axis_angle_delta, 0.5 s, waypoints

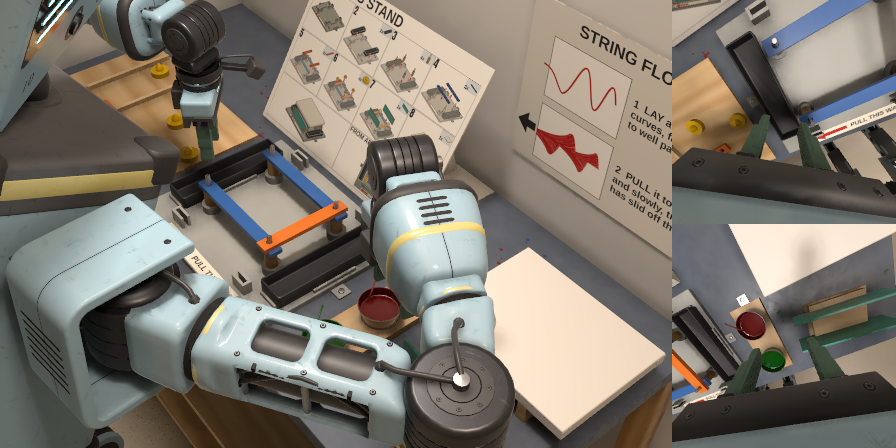R 394 -317 147, 0 0 -100, -33 -94 0, 62. L 440 126 115, 1 1 -100, -74 -68 -1, 40. Base. Camera -193 -803 995, 51 51 -69, 71 -71 -1

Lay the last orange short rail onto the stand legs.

right position: 0.0 0.0 0.0; rotation: -0.98 0.18 0.05 0.1
left position: -0.2 17.5 -0.1; rotation: 0.02 0.00 -1.00 32.9
base: 0.0 0.0 0.0
